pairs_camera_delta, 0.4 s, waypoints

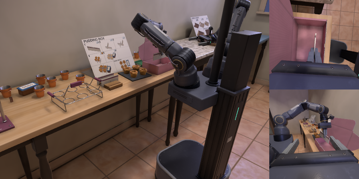R 472 -376 1611, -91 22 -35, -41 -50 76, 110. L 215 -289 1649, 23 75 62, 70 32 -64, 2. Base. Camera 598, 3 -90 -44

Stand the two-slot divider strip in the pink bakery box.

R: position x=+0 y=+0 z=+0 | L: position x=+2 y=+6 z=+23 rotation rx=+0.4 ry=-0.6 rz=-0.1 grip=-2 | base forward=+0 left=+0 turn_left=+0.0
